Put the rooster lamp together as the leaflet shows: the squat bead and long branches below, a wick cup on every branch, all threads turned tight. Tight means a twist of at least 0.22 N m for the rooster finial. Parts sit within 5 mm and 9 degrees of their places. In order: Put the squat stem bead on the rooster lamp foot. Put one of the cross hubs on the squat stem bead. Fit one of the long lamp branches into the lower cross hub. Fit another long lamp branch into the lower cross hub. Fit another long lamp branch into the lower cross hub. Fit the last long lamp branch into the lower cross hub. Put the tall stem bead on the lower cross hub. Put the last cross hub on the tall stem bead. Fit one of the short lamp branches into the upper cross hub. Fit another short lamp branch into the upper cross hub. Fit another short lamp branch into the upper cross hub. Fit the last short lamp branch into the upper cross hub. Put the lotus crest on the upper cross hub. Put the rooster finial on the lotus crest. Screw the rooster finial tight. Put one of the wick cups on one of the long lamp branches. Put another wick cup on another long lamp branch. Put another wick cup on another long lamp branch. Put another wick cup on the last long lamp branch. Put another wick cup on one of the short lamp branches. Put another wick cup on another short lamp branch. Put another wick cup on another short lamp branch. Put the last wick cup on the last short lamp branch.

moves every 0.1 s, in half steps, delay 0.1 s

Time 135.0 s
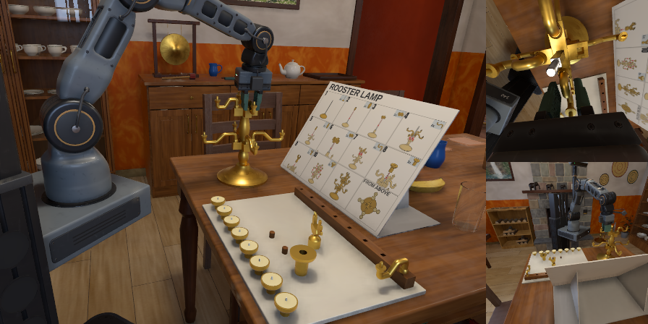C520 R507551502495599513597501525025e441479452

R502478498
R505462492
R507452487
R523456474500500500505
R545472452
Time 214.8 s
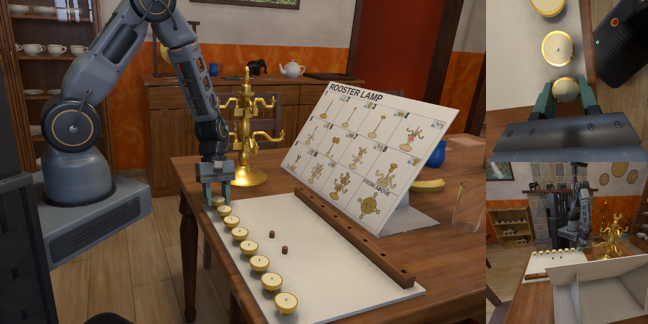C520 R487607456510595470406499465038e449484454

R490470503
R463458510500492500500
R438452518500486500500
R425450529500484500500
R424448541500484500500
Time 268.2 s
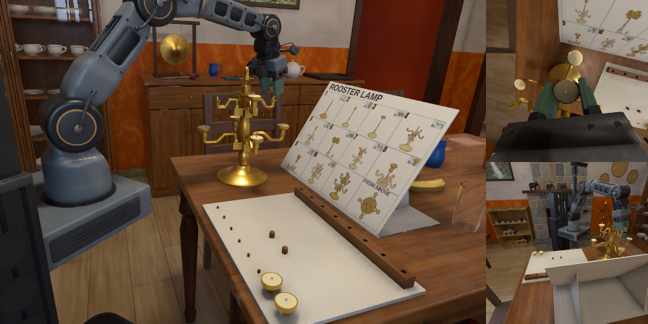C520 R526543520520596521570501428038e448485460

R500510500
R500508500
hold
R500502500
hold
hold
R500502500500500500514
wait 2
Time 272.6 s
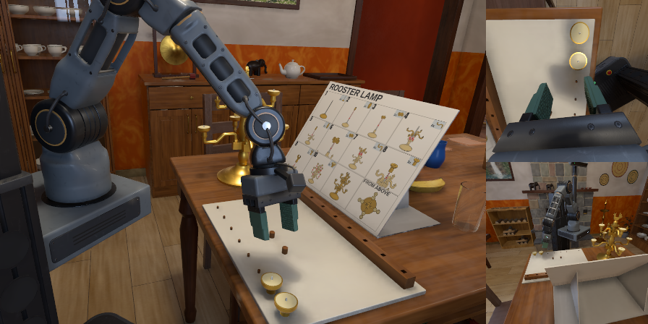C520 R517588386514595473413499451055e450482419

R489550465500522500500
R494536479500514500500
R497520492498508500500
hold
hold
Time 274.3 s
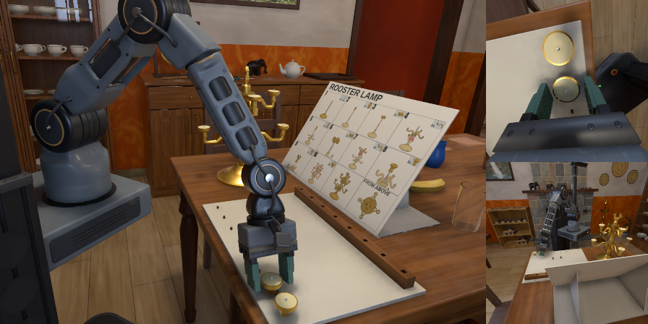C520 R516607378510595470406499465046e462493412

R500500500500500500460
R500500500500500500490
R500500500500500500490
R500500500500500500490
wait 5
R498486502
R497472510
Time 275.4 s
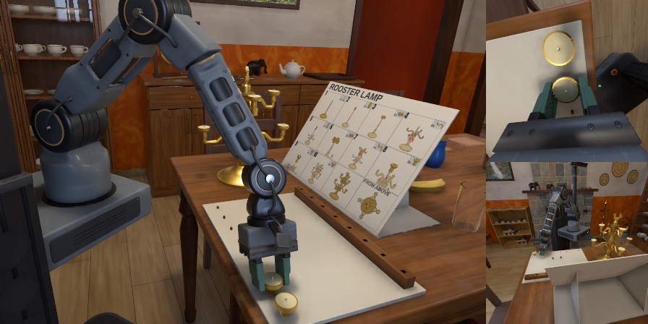C520 R516607378510595470407499465038e462493412

R491458531
R487452555
R481448573
R478450580
R478452584502498500500
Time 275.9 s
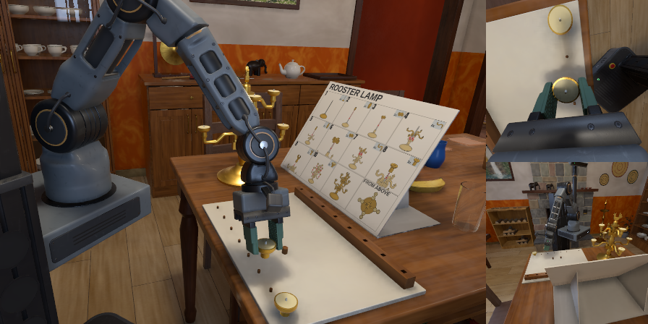C520 R512593394511595470407499464038e452483422

R478454586
R478454586500498500500
R480456586500496500500
R478456586
R478456586502498500500
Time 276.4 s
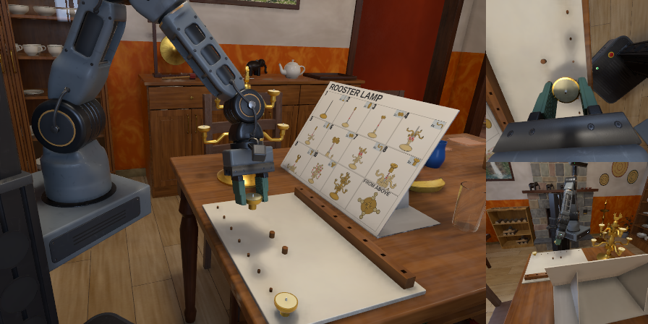C520 R506582415512595470408500462038e441476430

R478456586502496500500
R477458588
R477458588500496500500
R479458588
R479458588502498500500
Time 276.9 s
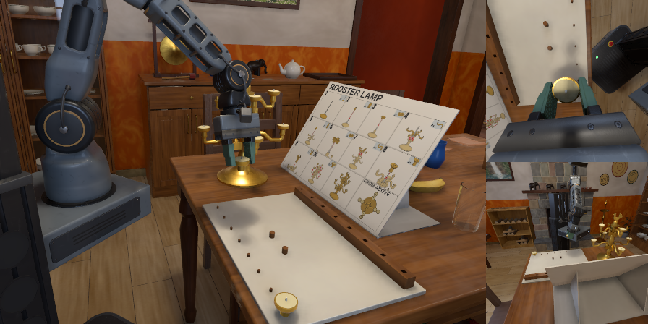C520 R500569441513595471409500459038e427471437

R479458588502496500500
R477458588
R477458588500498500500
R479458588500496500500
R479458588
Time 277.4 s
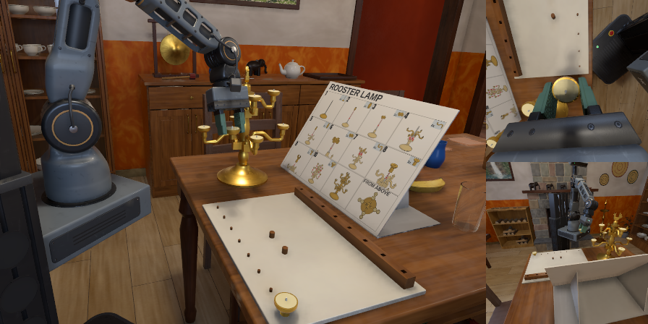C520 R494557465515595471410501456038e422471440

R477460590502498500500
R477460590502496500500
R477460590500496500500
R479462590500496500500
R479464590
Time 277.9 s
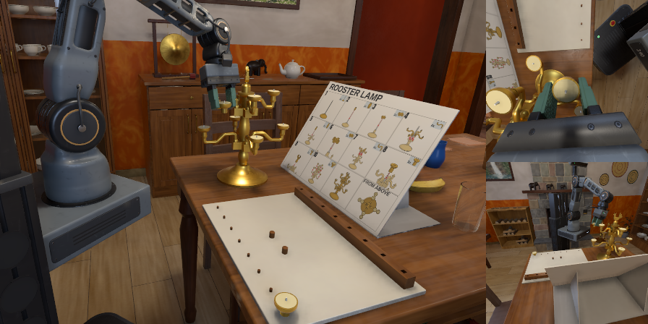C520 R488546489516595472412501453038e423472446

R477466588500498500500
R480472578500498500500
R484478567502498500500
R489488547502498500500
R493498529
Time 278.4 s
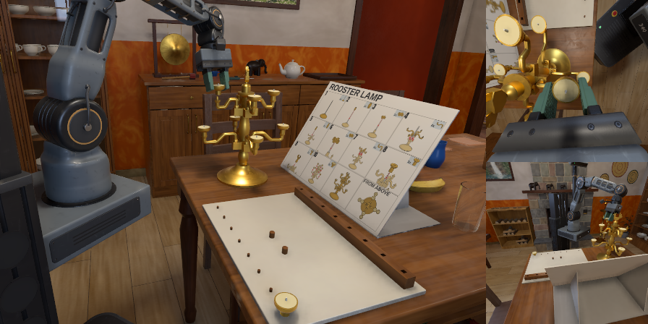C520 R483539509517595472413501452038e426475455

R497502514
hold
hold
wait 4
R500502500
R500504500
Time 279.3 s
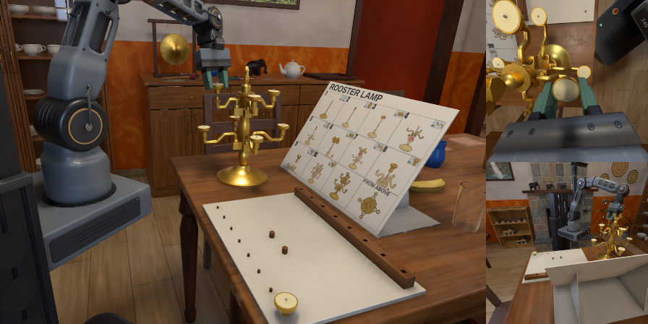C520 R482540510517595473413502451038e426475457

R500508500
R500508500
R500510500
R500510500
R500512500
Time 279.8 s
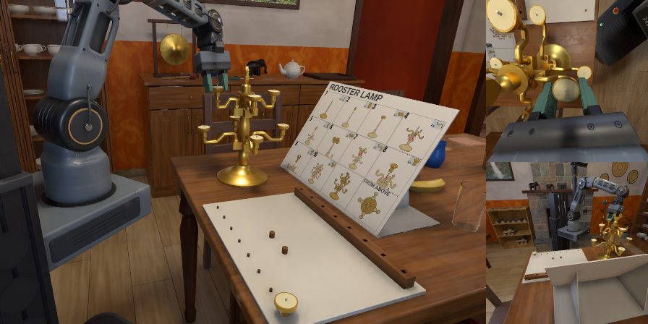C520 R482542510517595472413502451038e427475457

R500510500
R500510500
R500508500
R500506500
R500502500
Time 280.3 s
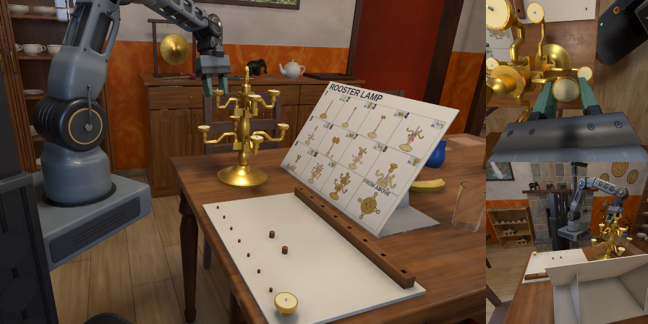C520 R482544510517595472413502451038e427475457

hold
hold
R500502500500498500514
hold
R500502500500500500500
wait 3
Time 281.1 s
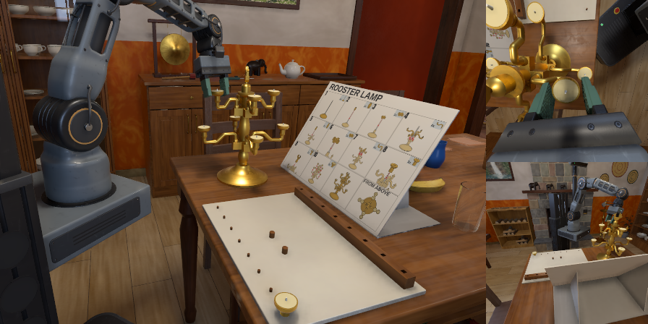C520 R482545510517595472413502451052e427476457

R498492502
R495478506
R496466500
R499458486
R506466460500502500500
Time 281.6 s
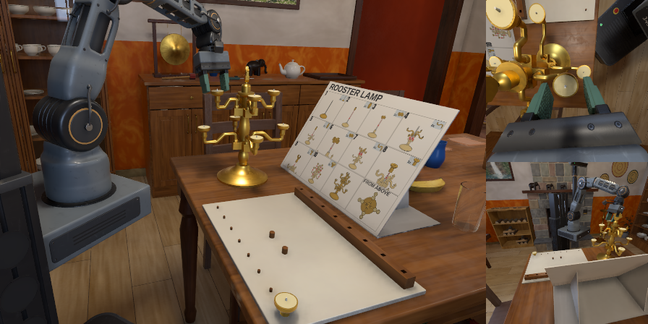C520 R482539510517595472413502451052e425475455

R515488429500504500500
R523506408
R526516400500502500500
R526524400500504500500
R528528402
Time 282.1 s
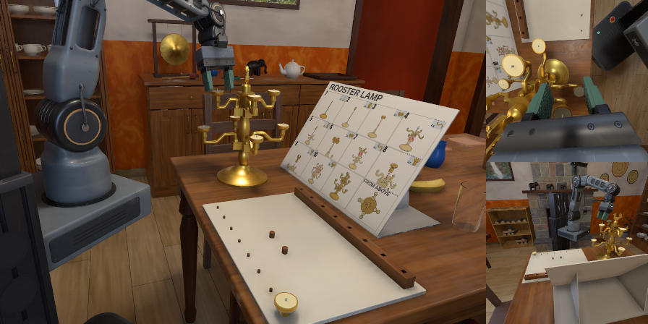C520 R486539489516595473412502453052e420471443

R528530402498502500500
R528532402498502500500
R527534404
R527534404500504500500
R527534404
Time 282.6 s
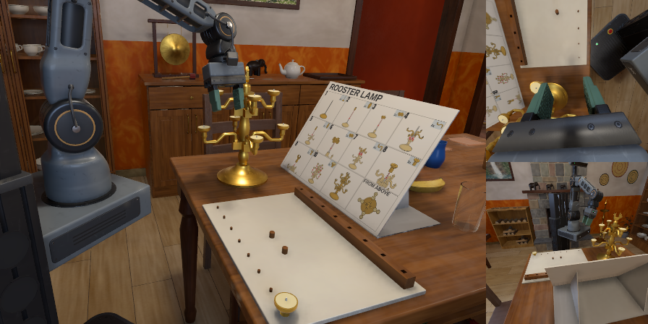C520 R494548462515595472411501455052e418470436

R527536404498502500500
R527538404498502500500
R527538404498504500500
R527538404
R527540404500502500500
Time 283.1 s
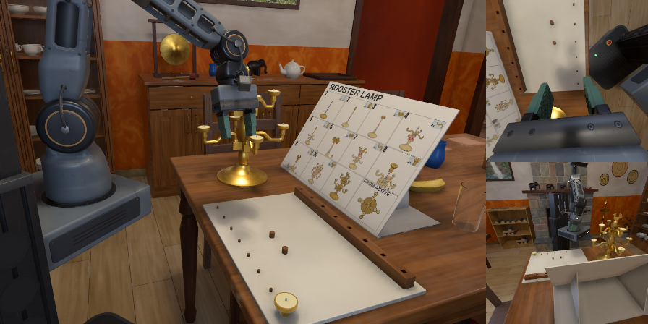C520 R501558435514595472409501458052e422470434

R527542406500502502500
R529542406498502500500
R529542406498504500500
R529542406
R529544406498502500500
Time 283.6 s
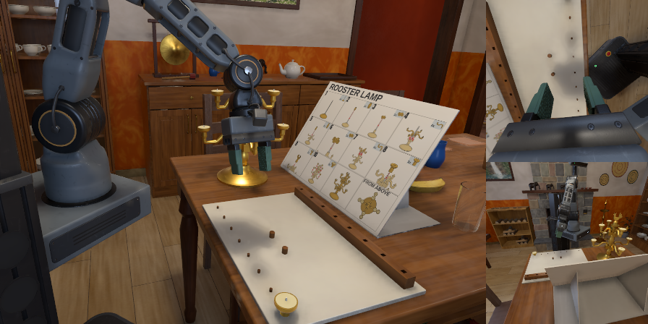C520 R507568412512595472408500460052e432472431

R527546406498502500500
R527546408
R529548410500502500500
R529552410500504500500
R527556412
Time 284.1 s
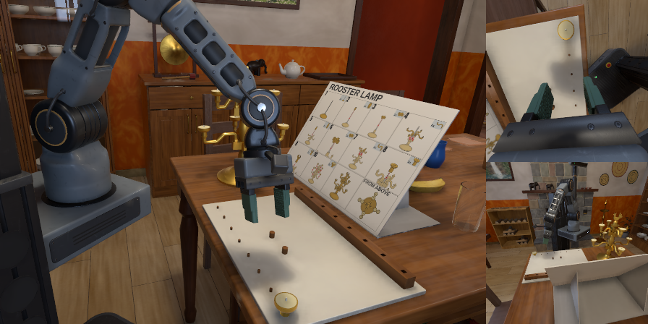C520 R515582385511595472407499463052e449482418

R524556420498502500500
R520554434498502500500
R517548453
R511538473
R505522488498502498500
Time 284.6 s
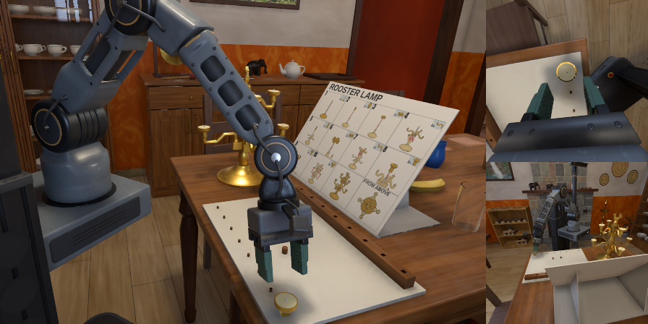C520 R520596367510595471407499464052e459492408

R502508496
R500502500500500500500
hold
hold
hold
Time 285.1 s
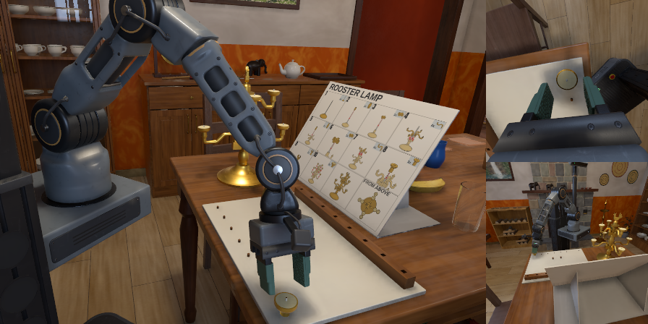C520 R520598366510595471406499465052e460493408

R500512500
R502524498
R502532496
R500536496
R500528498
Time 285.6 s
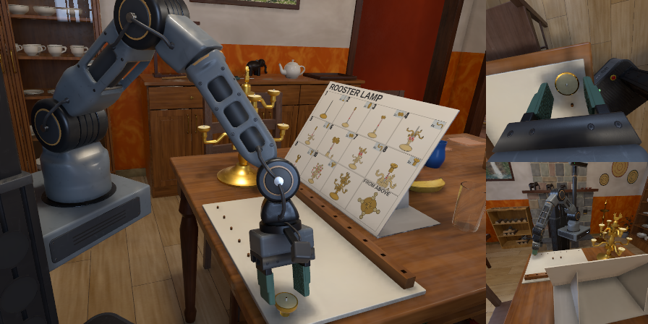C520 R521605366510595471406499465052e463496406

R502518498500500500460
R502508498500500500460
R500504500500500500460
hold
R500500500500500500460
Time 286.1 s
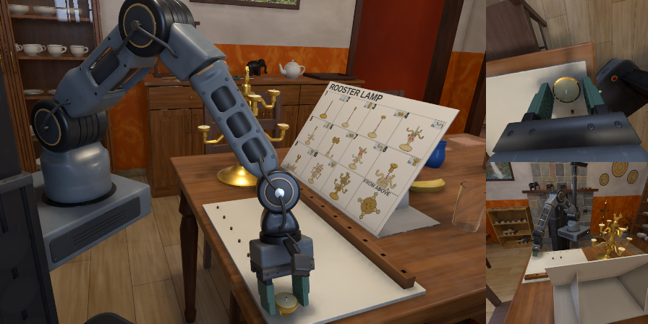C520 R521607365510595471406499465042e464498405

R500500500500500500460
R500500500500500500490
R500500500500500500490
R500500500500500500490
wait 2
R500484504
R499466512
R497448534
